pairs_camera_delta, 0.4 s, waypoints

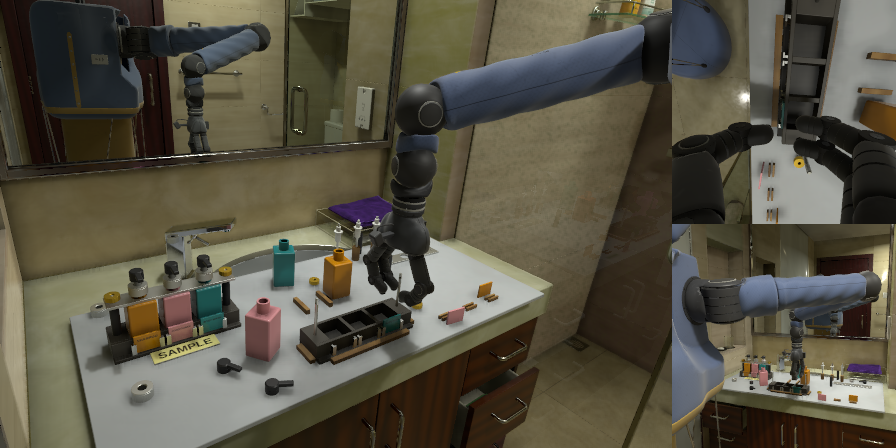R 118 141 864, -7 92 38, -57 -35 74, 24, tips 0 -24 159, 15 23 160, -15 23 160. Base. Camera 1348, 6 -93 -37

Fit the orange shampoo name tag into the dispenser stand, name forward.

position x=+60 y=-67 z=+18 rotation rx=-0.2 ry=-0.6 rz=-0.9 grip=+1 thumb thumb_x=+0 thumb_y=+0 thumb_z=+0 index index_x=+0 index_y=+0 index_z=+0 middle middle_x=+0 middle_y=+0 middle_z=+0 | base forward=+0 left=+0 turn_left=+0.0
